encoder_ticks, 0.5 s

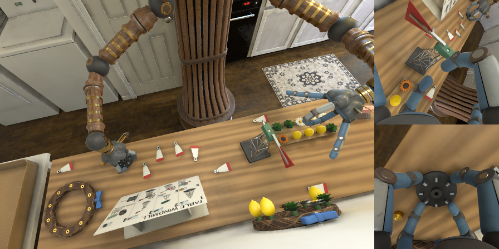R joints 78 68 -89 81 68 -87 4, 627 -646 823, 0 0 -100, 100 0 0, 81, tips 0 -50 179, 50 0 179, 0 50 179, -50 0 179. L joints 53 71 -69 86 111 -81 124, 760 200 1112, 4 -76 -65, 5 -64 76, 30, tips 0 24 163, 146 0 158, 0 -25 163, -146 0 157. Torso joints 334. Base. Camera 989 -268 1754, -47 2 -88, 20 98 -9
2931,2819,1033,2972,2822,1055,2096,81,0,-50,179,50,0,179,0,50,179,-50,0,179,2648,2859,1261,3027,3312,1127,3455,30,0,24,163,146,0,158,0,-25,163,-146,0,157,334,0,0,2048

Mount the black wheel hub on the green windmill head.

2931,2819,1033,2973,2822,1055,2096,66,0,-40,179,47,1,179,0,44,179,-41,0,179,2648,2859,1261,3027,3312,1127,3455,30,0,24,162,145,0,158,0,-25,162,-146,0,158,334,0,0,2048
